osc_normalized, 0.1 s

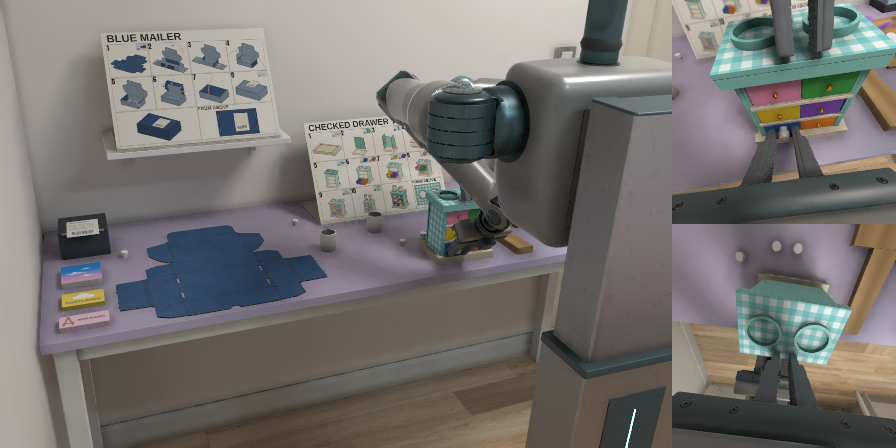R 479 -37 177, -37 0 -93, 0 -100 0, 14. L 460 -8 39, 71 -1 -71, 0 -100 0, 26. Base. Camera -884 783 762, 87 -30 -39, -32 -95 1

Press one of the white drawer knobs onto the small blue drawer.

[0.000, 0.000, 0.000, 0.000, 0.000, 0.000, 0.78, -0.021, 0.000, 0.019, 0.000, 0.000, 0.000, 0.51, 0.000, 0.000, 0.000]
